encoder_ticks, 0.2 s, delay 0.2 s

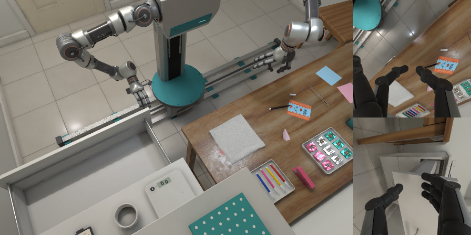R joints 31 90 -114 129 -67 -68 133, 338 -411 682, 91 -4 -42, 42 4 91, 40, tips 0 -29 145, 23 28 147, 0 28 146, -23 28 147. L joints 117 32 -117 79 -65 84 84, 600 200 926, 0 0 -100, 71 70 0, 15, tips 0 17 145, 23 -103 129, 0 -16 147, -23 -102 129. Torso joints 528. Base. Camera 1056 -612 1857, -43 24 -87, 48 88 1
2401,3071,748,3518,1286,1280,3566,40,0,-29,145,23,28,147,0,28,146,-23,28,147,3382,2417,711,2946,1305,2999,3008,15,0,17,145,23,-103,129,0,-16,147,-23,-102,129,528,0,0,2048

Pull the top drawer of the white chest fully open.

2451,3036,817,3527,1482,1261,3346,40,0,-29,144,23,29,147,0,28,147,-23,28,147,3380,2414,711,2941,1306,2999,3006,16,0,17,145,23,-103,128,0,-16,147,-23,-103,129,528,0,0,2048
